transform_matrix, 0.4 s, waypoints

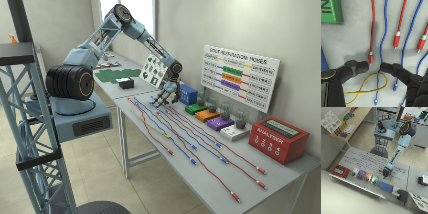R 725 290 43, -5 9 -99, -100 1 5, 22, tips 0 -24 158, 30 125 157, 0 22 160, -30 125 157. Base. Camera -23 -839 659, 46 78 -43, 86 -51 0
matrix: -0.014 -0.999 -0.053 0.725 -0.996 0.009 0.085 0.290 -0.085 0.054 -0.995 0.043; gripper: 0.022; thumb: 0.000 -0.024 0.158; index: 0.030 0.125 0.157; middle: 0.000 0.022 0.160; ring: -0.030 0.125 0.157
base: 0.000 0.000 0.000

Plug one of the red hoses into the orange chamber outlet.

matrix: -0.016 -0.998 -0.054 0.735 -0.996 0.011 0.085 0.274 -0.084 0.055 -0.995 0.014; index: 0.030 0.125 0.156
